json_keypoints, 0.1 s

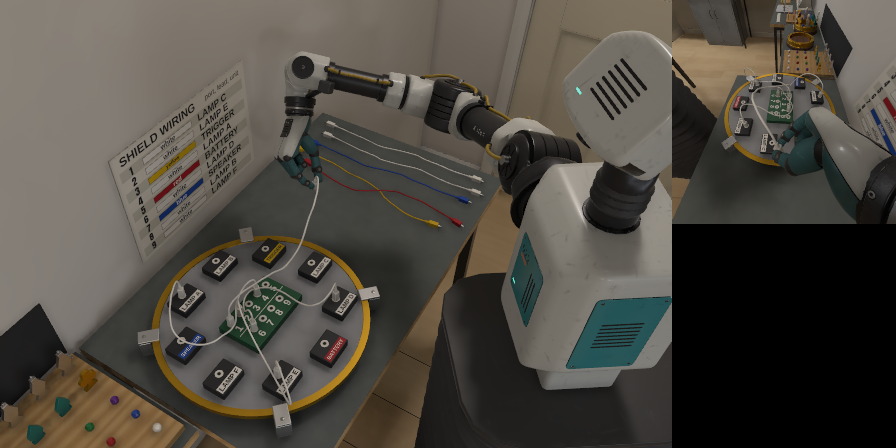R 352 -471 237, -43 32 -84, 75 64 -14, 0, tips 19 37 124, 19 57 125, 6 45 63, -10 43 56, -22 42 51. Base. Camera 362 521 1142, -4 -69 -72, -100 6 0
{"arm": {"points": [404.2, -509.5, 337.7, 344.7, -477.7, 238.0, 359.8, -464.8, 235.1], "thumb": [18.6, 36.6, 123.9], "index": [18.7, 57.2, 125.3], "middle": [6.3, 45.0, 63.1], "ring": [-9.9, 43.2, 55.8], "little": [-21.7, 41.5, 50.7]}, "base": [0.0, 0.0, 0.000]}

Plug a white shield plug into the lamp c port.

{"arm": {"points": [406.0, -507.7, 336.3, 345.5, -474.9, 237.5, 360.8, -461.8, 234.6], "thumb": [22.2, 60.0, 113.7], "index": [19.9, 34.0, 114.3], "ring": [-10.3, 42.6, 56.0], "little": [-21.1, 40.9, 51.2]}, "base": [0.1, 0.1, 0.000]}
